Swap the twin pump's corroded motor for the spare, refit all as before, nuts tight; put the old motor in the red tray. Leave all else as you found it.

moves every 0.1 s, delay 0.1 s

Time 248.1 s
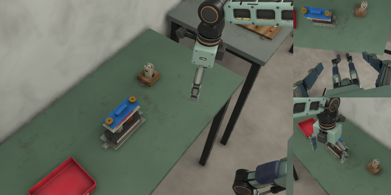C552 R543677401500600500530500595138e616587356

hold
B505501500
B518504500
B533508501
B542510501
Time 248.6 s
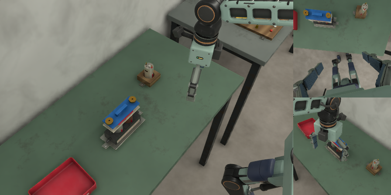C552 R539677401499600500530500595138e613587357

B543510501
B534508501
B519504500
hold
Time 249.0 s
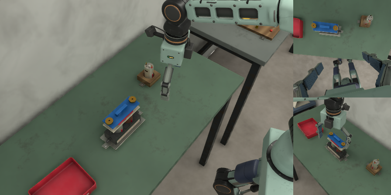C552 R521678402500600500530500595138e595587358

hold
hold
hold
hold
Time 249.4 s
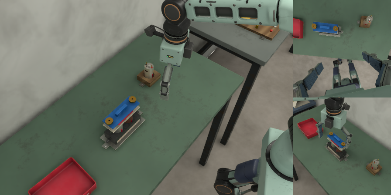C552 R521677403500600500530500595138e594587358

hold
R495496501500513500500
R489493503500528500500
R482494506500540500500
R478496507500547500460
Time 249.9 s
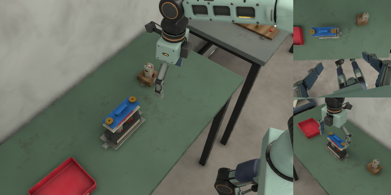C552 R519676403500600500549500587138e592587358

R475498507500550500460
R474499507500552500460
R474500508500552500460
R475501508500552500460
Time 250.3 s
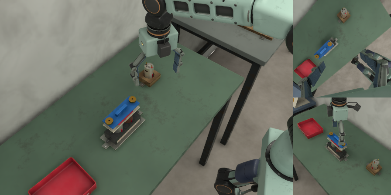C552 R508674406500600500595500531120e581591359

R476505507501552501460
R478509506501551501460
R480513506500551501461
R481518506500552500500
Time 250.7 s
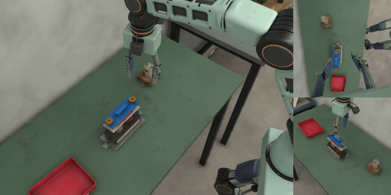C552 R498676409500600500589500454063e569597359

R484525505501552500500e475517492
R487531503501551501500e477516490
R491536502501550501500
R495539502500546501500
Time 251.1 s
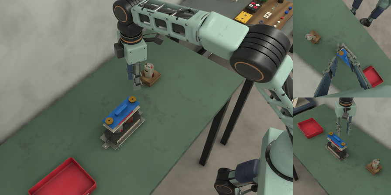C552 R491687411500600500531500405038e558605356

R497532501500532501500
R499520501501517500500
R500510500501508500500
hold
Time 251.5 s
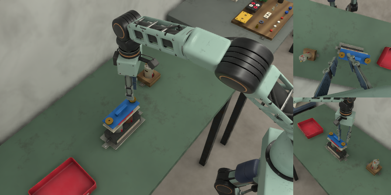C552 R489701412500600500481500402038e552610354

hold
R500500500
hold
hold
R500508501500500500495
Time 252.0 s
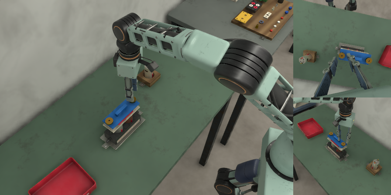C552 R489702412500600500479500402038e551610353

R500517501
R500520501
R500517500
R501511500
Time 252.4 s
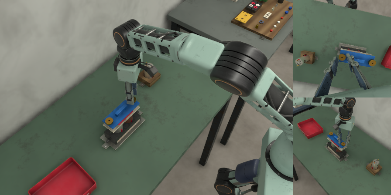C552 R489708412500600500479500402033e550612354

R500504500
hold
R500500500500500500484
hold
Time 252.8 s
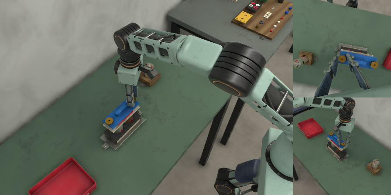C552 R489710412500600500479500402033e549613354

hold
R500499500
hold
hold
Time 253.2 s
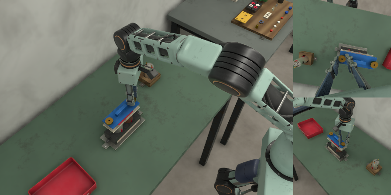C552 R489710412500600500479500402026e549613354

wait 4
R500498500
hold
hold
R500498500500475500500
R500498500499450500500
R501498500499442500500
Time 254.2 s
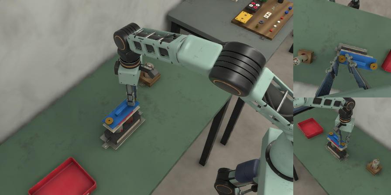C552 R489710412500600500494500400025e550612355

R501498500499442500500
R501498500499441500500
R501499500499440500500
R501499500499441499500
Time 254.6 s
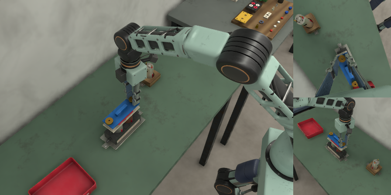C552 R489710412500600500573501432025e554609361

R501499500500441499500
R501499500500441499500
R501499500499440499500
R501499500500441499500
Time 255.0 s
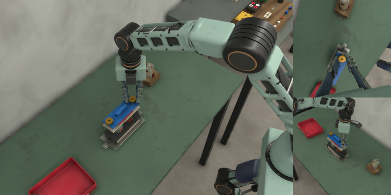C552 R489710412499600500599501515025e557606367

R501499500500442499500
R501499500500441499500
R501499500500440499500
R501499500500441499500
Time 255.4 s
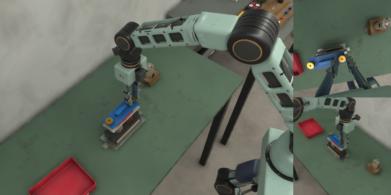C552 R489710412499600500550501587025e560606373

R501499500500441499500
R501499499500441500500e504500508
R501499499500442500500
R501499499500441500500
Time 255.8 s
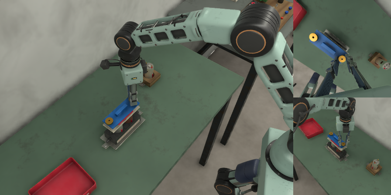C552 R489710412500600500463500593025e562606378

R501499500500440500500
R501499500500441500500
R501499500500441500500
R501499499500441500500
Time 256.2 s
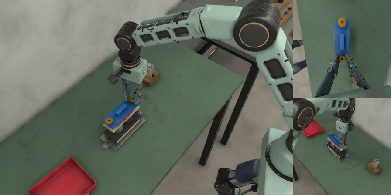C552 R489710412500600500404500529025e565606383

R501499499500440500500
R501499499499441500500
R501499499499446500500
R501499499499466500500
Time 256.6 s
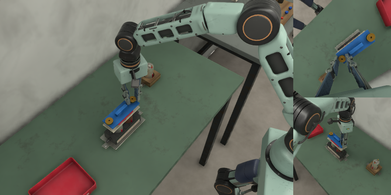C552 R489710412500600500417500444025e568607389

R501499499499488500500
hold
hold
R500499499499501500510
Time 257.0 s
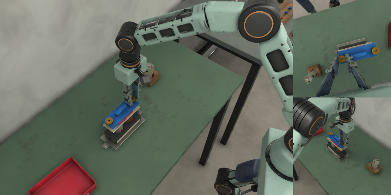C552 R489710412500600500439500421025e568608391

R500499499499501500507
hold
R500500500
R500501500500504500500
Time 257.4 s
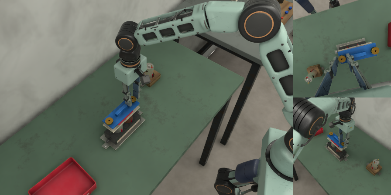C552 R489709412500600500438500421033e568608391

R500501500500525500500
R500500500500547500500
R500499500500557500500
R500500500500560500500
